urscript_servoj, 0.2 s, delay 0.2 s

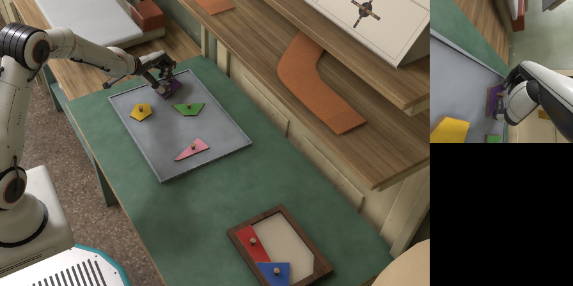R joints -37 34 102 72 -21 -103, 703 354 822, 56 -36 -74, 54 84 1, 15, tips 24 41 155, 24 93 157, 9 61 105, -14 57 94, -30 55 84. Torso joints 435. Camera 197 -930 1980, 32 60 -73, 88 -47 0
servoj([-0.6377, 0.5891, 1.7767, 1.2496, -0.3712, -1.7987])
rq_move(227)
set_thumb([0.024, 0.041, 0.155])
set_index([0.024, 0.093, 0.157])
set_middle([0.009, 0.061, 0.105])
set_ring([-0.014, 0.057, 0.094])
set_little([-0.030, 0.055, 0.084])
set_torso([0.435])

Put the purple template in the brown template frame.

servoj([-0.6378, 0.5902, 1.7779, 1.2368, -0.3725, -1.7848])
rq_move(238)
set_thumb([0.024, 0.045, 0.155])
set_index([0.025, 0.087, 0.157])
set_middle([0.009, 0.062, 0.105])
set_ring([-0.015, 0.057, 0.094])
set_little([-0.030, 0.056, 0.084])
